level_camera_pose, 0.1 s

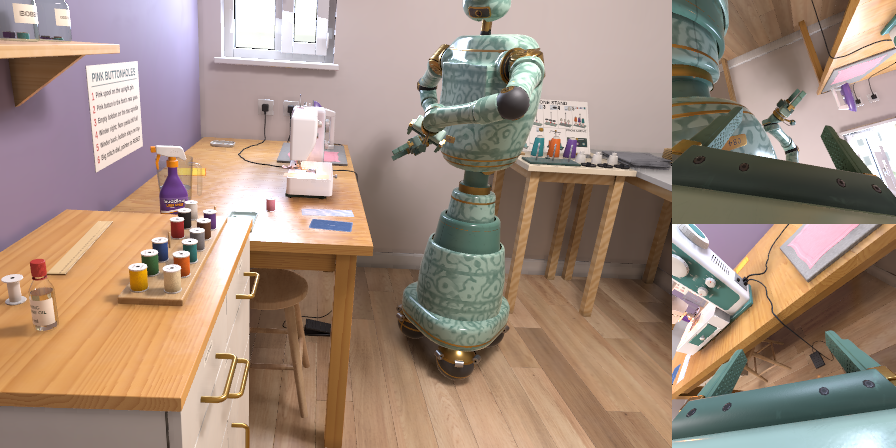R 289 444 2269, -87 49 -11, 11 40 91, 110. L 341 312 1900, 0 50 86, -85 -46 27, 110. Base. Camera 1278, 2 33 94, 100 -6 0
R572611817413549489511540591110 L585578725500550586415454527110 B500500500

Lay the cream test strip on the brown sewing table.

L588585716504571571432450554110
